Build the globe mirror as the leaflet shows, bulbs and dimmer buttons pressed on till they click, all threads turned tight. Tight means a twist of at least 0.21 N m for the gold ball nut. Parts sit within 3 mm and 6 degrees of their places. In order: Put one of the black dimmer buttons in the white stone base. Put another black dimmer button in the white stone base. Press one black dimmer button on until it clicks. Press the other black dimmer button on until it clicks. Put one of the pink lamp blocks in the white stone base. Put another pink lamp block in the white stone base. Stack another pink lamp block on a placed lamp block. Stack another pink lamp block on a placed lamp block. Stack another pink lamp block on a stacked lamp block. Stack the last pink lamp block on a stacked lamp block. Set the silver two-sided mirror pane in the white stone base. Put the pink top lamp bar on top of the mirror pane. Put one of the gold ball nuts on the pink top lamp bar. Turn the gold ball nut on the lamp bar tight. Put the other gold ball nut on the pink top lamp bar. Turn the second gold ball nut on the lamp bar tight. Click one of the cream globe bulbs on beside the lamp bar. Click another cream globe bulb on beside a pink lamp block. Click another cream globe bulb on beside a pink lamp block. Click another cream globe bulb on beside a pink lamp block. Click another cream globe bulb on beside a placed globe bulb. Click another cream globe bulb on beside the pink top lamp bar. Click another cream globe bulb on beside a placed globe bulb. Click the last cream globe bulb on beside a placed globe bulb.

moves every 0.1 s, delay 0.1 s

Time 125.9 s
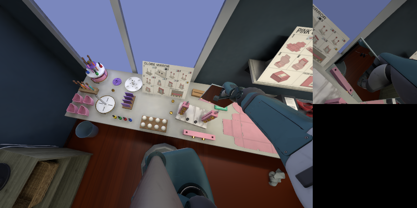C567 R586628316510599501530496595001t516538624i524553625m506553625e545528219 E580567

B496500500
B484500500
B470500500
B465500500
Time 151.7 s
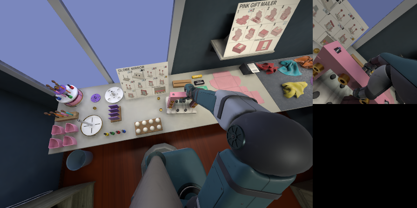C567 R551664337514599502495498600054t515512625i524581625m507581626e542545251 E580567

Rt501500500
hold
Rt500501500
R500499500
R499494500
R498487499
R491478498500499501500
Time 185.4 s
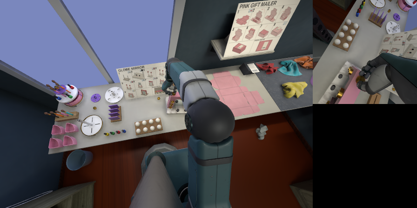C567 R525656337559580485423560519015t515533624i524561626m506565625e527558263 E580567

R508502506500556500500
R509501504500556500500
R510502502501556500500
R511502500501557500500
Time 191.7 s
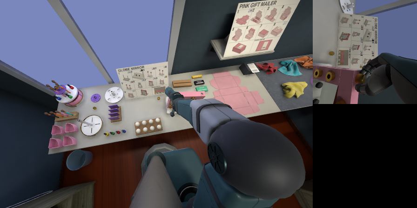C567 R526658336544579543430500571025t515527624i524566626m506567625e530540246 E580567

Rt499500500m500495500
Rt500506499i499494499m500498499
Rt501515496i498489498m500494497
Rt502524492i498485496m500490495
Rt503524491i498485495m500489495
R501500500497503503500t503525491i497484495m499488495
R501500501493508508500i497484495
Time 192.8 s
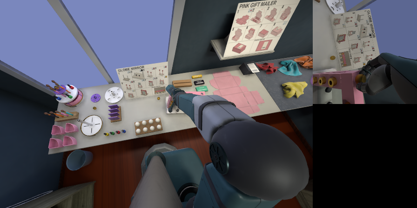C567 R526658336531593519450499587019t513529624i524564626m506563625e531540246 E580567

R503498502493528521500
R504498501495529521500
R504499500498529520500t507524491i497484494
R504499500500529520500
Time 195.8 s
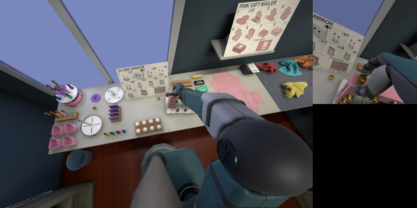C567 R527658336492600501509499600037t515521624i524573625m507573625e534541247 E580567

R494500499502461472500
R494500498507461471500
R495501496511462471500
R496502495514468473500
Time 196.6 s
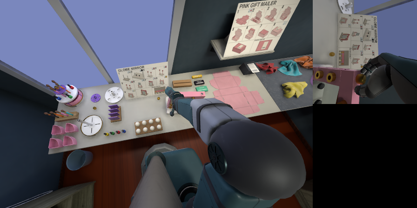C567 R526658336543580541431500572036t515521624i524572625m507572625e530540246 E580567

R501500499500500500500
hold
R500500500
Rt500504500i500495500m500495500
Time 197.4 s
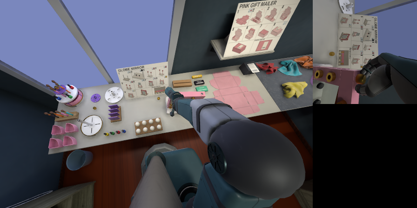C567 R526658336543580542431500572027t515525624i524567625m507567625e530540246 E580567

Rt500503501i500499500m499500500
Rt500504500m500501499
Rt501500500i500499500m500498499
Rt501509497i499493498m500492497
Rt502519494i498487497m499487496
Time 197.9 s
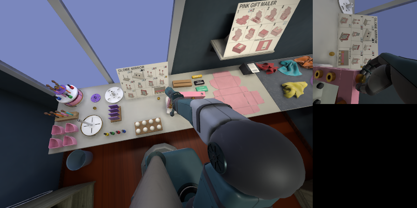C567 R526658336543580542431500572022t515528624i524566626m507565625e530540246 E580567

Rt502527490i498484495m499485494
hold
R501500500498503503500
R501499501493508508500
R502498502489514513500t503526490
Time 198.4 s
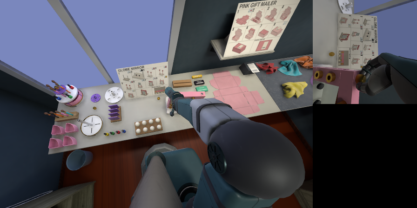C567 R526658336542581540432499573019t515529624i524564625m506563625e530540246 E580567

R503498503488520518500
R504498503489524520500
R504498503491527521500
R504498502493528521500
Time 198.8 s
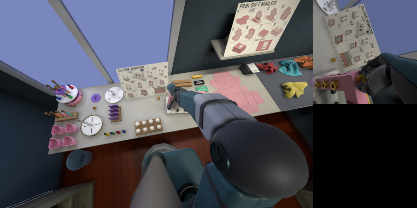C567 R526658336528595515455499589018t514530624i525563625m506563625e531541246 E580567

R504498501495528520500
R505499501498529520500
R505499500500529521500
R505500499503529521500t506526490i497486495
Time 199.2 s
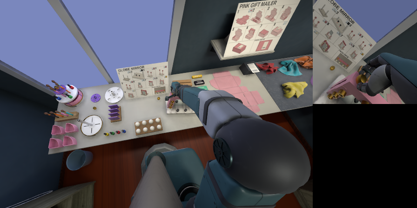C567 R527658336500600500497500600018t513530624i525563625m506563624e533541247 E580567

R505500498505528521500
R504501497506525519500
R503501497506520516500
R502501498505513511500t510526491i496485495m500488496
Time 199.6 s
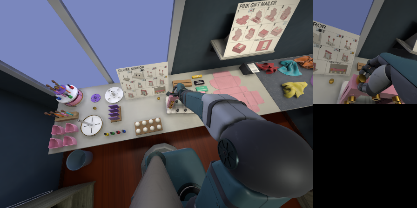C567 R527658336470594514540500592017t510530623i525563625m506563624e535540246 E580567

R502501499502506505500
hold
Rt511525491i497483494m499487495
R500500500
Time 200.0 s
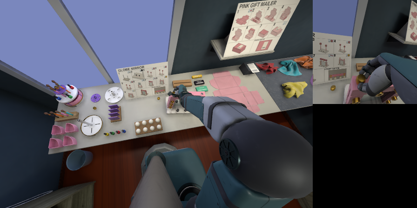C567 R527658336464591519548500588018t511530623i524564626m507563625e535540246 E580567

Rt506513496i498492497m499494497
Rt499500500i499500500m501500500
Rt500498500i499502500m500502500
Rt500496500i500504500m500504500
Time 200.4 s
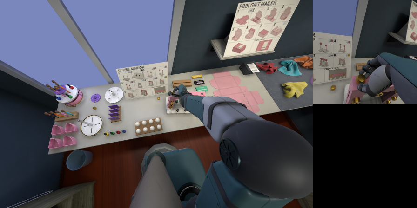C567 R527658336464592519548500588021t510528624i525565626m507564625e535540246 E580567

Rt502492500i500509499m500509500
Rt503492500i499508499
Rt503496501i499504500
Rt503499501m500501500
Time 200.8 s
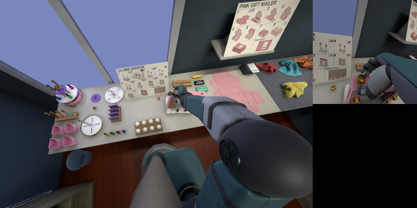C567 R527658336464591519548500588037t513521624i524574625m507572625e535540246 E580567

R499499501499496496500i500499500
R498499502496488490500i500499500
R496499502493479483500
R496499502493470477500
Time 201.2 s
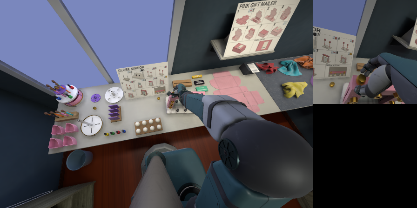C567 R527658336476597509531500595036t515521625i524573625m507572625e534541246 E580567

R496499502496465474500
R495499501499463474500
R494500499502464474500
R495500497506464474500
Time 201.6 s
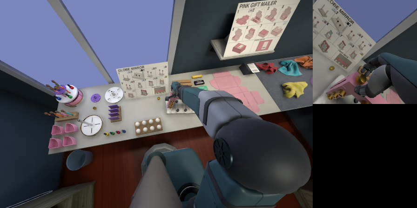C567 R526658336509600502484499599036t515521625i524573625m507572625e533541247 E580567

R496500496509468476500
R497501496510475480500
R498501498507484486500
R499501499503493494500
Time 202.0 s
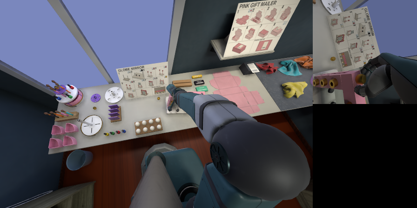C567 R526658336537589526442500582036t515521625i524572625m507572625e531540246 E580567

hold
hold
R500500500500500500500
Rt500506500i500495500m500495500
hold
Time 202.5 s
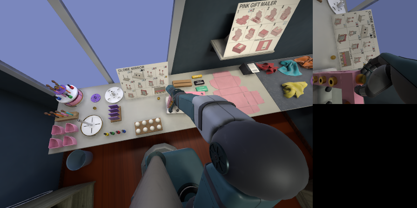C567 R526658336537589527441500581036t515521625i524572625m507572625e531540246 E580567

Rt500505500i500495500m500495500
Rt500505500i500495500m500495500
Rt500505500i500495500m500495500
Rt500500499i500497500m499500500
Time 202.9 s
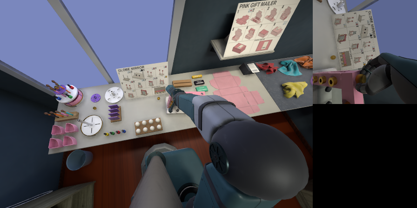C567 R526658336537589527441500581023t515527625i524566626m507566625e531540246 E580567

Rt501510497i499495498m499496498
Rt502521493i498490497m499491496
Rt502524492i498489496m500489495
Rt502519494i499491497m500492497
R500499500499503503500i499490497m500491497
R500498501495510508500
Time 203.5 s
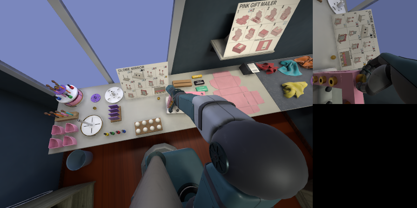C567 R526658336536590526443500582020t515530624i524564625m506565625e531540246 E580567

R501498502492517514500
R503498503492523518500t502520494i498490497
R504497503493527520500t504523492i498489496m500490496
R504497502495529521500t506525491i497488496m500489495
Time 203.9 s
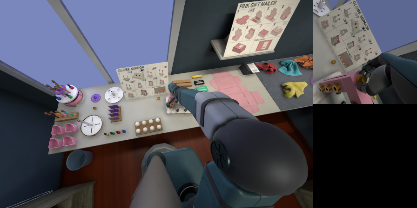C567 R526658336517598505472500596019t511530624i524564625m506564625e532541247 E580567

R505498501497530522500t508527490i497487496m499488495
R506498500500530522500t510527490
R506499499502530521500
R506500498504530522500
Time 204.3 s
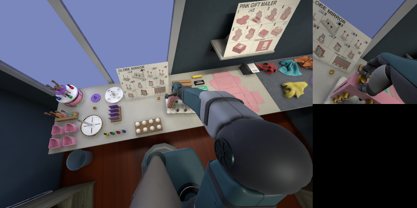C567 R527658336490599502511499599018t509530623i524563625m506564624e534541247 E580567

R505500497506526520500
R503501497507521517500t513526490i497486495m500490496
R503501498505514512500
Rt516525491
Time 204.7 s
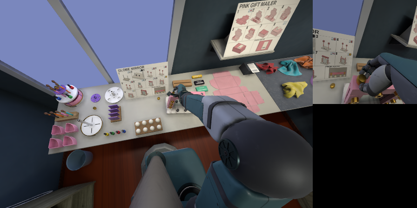C567 R527658336466592518545500589016t507532623i524564626m506563624e535540246 E580567

R501500500501502501500
R501500500
Rt517525491i497484494
Rt509513496i498492497m500494498
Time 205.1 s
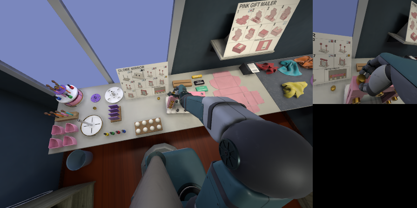C567 R527658336464591520547500588017t508532623i524564626m506563624e535540246 E580567

Rt499500500i500499500m500499500
Rt500498500i500502500m500502500
Rt500496500i500504500m500504500
Rt503490500i500510499m500511500
Rt506486501i500511500m500513501
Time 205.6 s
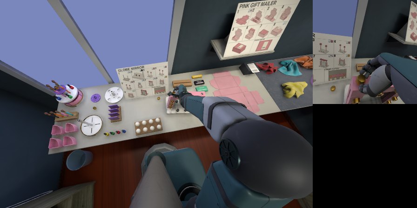C567 R527658336464591520548500588024t507528623i524568626m506566624e535540246 E580567

Rt506490501i500507500m500508501
Rt504496501
Rt502500501
hold
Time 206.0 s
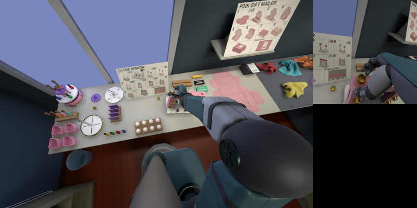C567 R527658336464591520548500588045t514517624i524577626m506577625e535540246 E580567

Rt501500500
Rt501500500
R500495500
R500487500
R495481498499494496500
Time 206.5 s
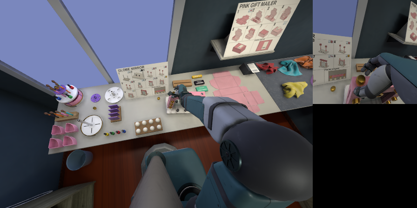C567 R527656336464591520548500588044t515517625i524577626m506577625e535540246 E580567

R487479496499484488500
R479487497499475481500
R473502499500468477500
R471520505500467477500
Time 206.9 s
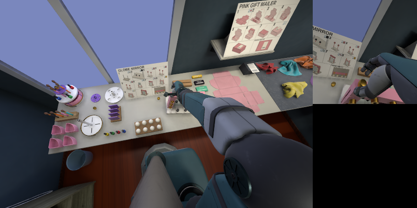C567 R521650335480597511521493598044t515517625i524577626m506577625e533537241 E580567

R473536513500471480500
R477546519501477484500
R481549522501482488500
R483550522501485490500
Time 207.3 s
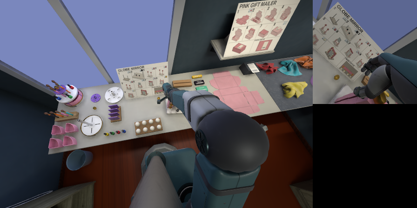C567 R511669342507599509475493597044t515517625i524577626m506577625e526549256 E580567

R484550522501486490500
R485550523502486491500
R486550523502487491500
R486550521502488492500
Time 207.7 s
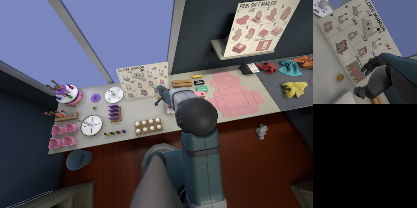C567 R506688351518598513457496590044t515517625i524577626m506577625e522564267 E580567

R487550519502489492500
R491544514501492494500
R496534506501496498500
R498521501501499500500
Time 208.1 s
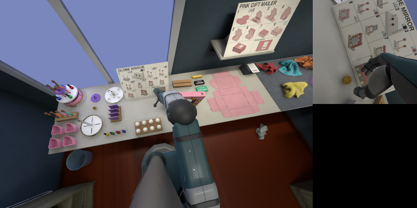C567 R502708358526595517444501583044t515517625i524577626m506577625e518584276 E580567

R499509499
R500502499
hold
hold
R500504500499504503500
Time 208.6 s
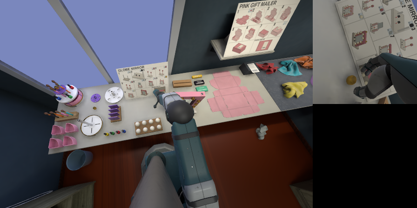C567 R501712358526595517444500583044t515517625i524577626m506577625e518589277 E580567

R500509500497508506500
R500513500496508506500
R501516500497507505500
R501516500
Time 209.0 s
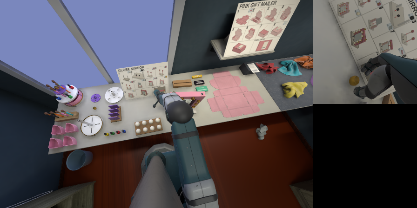C567 R501717358520597511452500588044t515517625i524577626m506577625e518594278 E580567

R500515499499502501500
R500508500
hold
hold
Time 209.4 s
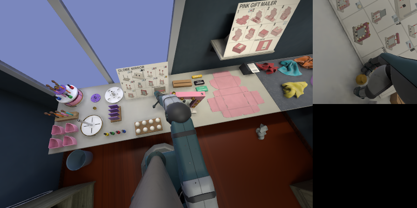C567 R501722358518598509455500589044t515517625i524577626m506577625e518598279 E580567

hold
Rt500505500i500494500m500495500
hold
Rt500505500i500494500m500495500
Rt500505500i500494500m500495500
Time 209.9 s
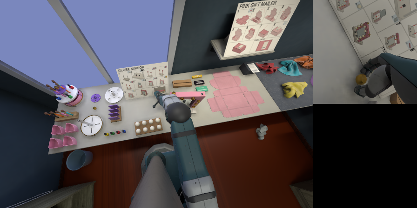C567 R501722358518598509455500589036t515521625i524571626m506572625e518598279 E580567

Rt500504500i500494500m500495500
Rt500505500i500494500m500495500
Rt500505500i500494500m500495500
Rt500505500i500494500m500495500
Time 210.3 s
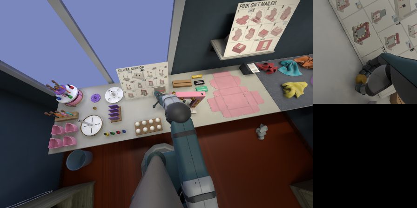C567 R501722358518598509455500589023t515526625i524564626m506565625e518598279 E580567

Rt500500499i499499500m500495500
Rt501503499i499497499m500499500
Rt501509498i499495498m500499499
Rt501513497i499493498m500497498
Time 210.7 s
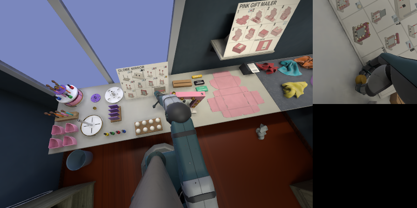C567 R501722358518598509455500589022t515526625i524563626m506563626e518598279 E580567

R500494500
R500482500
R501469499
R504460498
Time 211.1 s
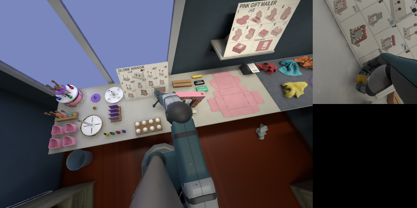C567 R501714358518598509455500589020t515528624i524563626m506563625e518591278 E580567

R508454498500501500500
R511449497500502500500t501512498i499492498m500496499
R513447496500502500500t501513497m500495498
R514447496500502500500t502514497i498491498
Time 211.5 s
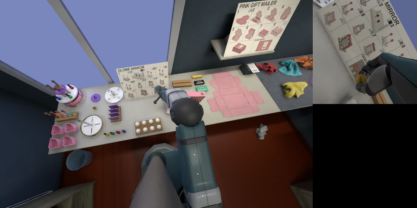C567 R506693357519598510457499590020t514528625i525563626m506563625e521573272 E580567

R515447496499503500500t502514496i498491497
R515447496499503500500
R515447496
R515447496500502500500
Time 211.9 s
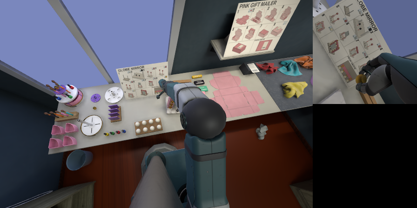C567 R511672355519598509460499592020t514528624i524563626m507563625e524560265 E580567

R518448496500503500500
R523450495499504500500
R530456492499506500500
R539465490500507500500
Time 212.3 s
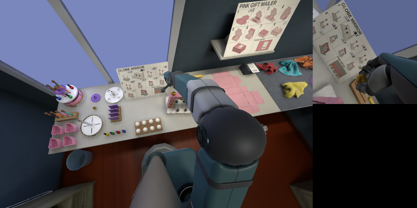C567 R522648352519598507466500594020t514528624i524563626m507563625e531544251 E580567

R546477488500508500500
R551489487499509500500t502512497i498492498
R554498486499510500500t502511498i499493498m500496499
R555503486500511500500t502510498m500497499
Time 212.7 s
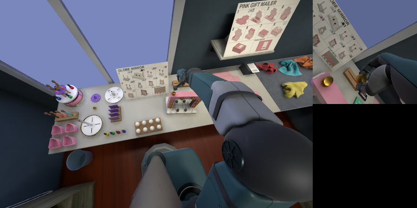C567 R543642347520598504479500598020t515528624i524563626m507563625e538539245 E580567

R555504486500511500500t502512497m499496499
R555505485500510500500t502511497i498493498
R555507486500510499500t502513497i498492498m500496498
R553508486499510500500t502514496m500496498
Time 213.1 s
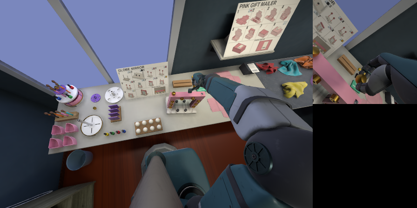C567 R563644342520598502493500600020t515528624i525563626m506562625e543539243 E580567

R541511489499508500500i498491497
R523515494500504499500
R510514497t501512497
Rt501510498i499493498m500497499
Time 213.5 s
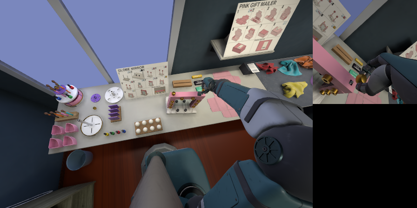C567 R577649338520598499503500600019t515528624i524563626m506562625e549540244 E580567

R501501500
hold
hold
R501504500499501501500
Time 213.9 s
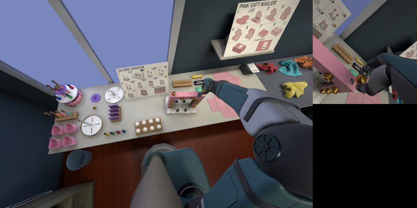C567 R577650338521598499503500600020t515527625i525563626m506562625e550541245 E580567

R501509501498501501500
R501511501
R500511500
R500510500
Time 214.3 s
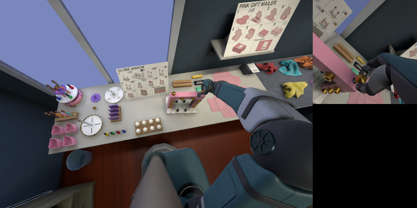C567 R578654338520598497504502600020t515527625i525563626m506562625e550543247 E580567

R500510499
R500506500
hold
Rt501512497i498492498
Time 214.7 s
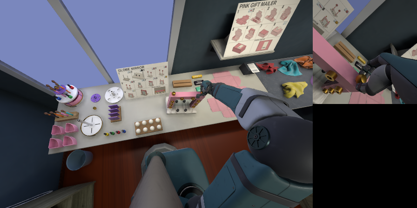C567 R578657338520598497504502600020t515528625i525563626m506562625e551545249 E580567

Rt501511497i498493498m500498499
R500500499500501501500
R501500499502507505500i499493498
R502499500504514510500t502510498m500497499
R503499499505522515500
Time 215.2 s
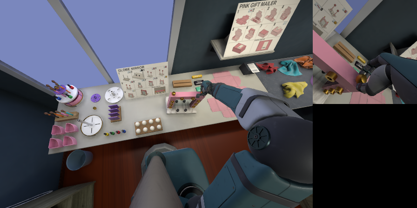C567 R578657338517599498508501600020t514528624i524563626m506563625e551544249 E580567

R503499499506527518500
R503499498508529519500
R503500498510529519500
R503501497513528518500
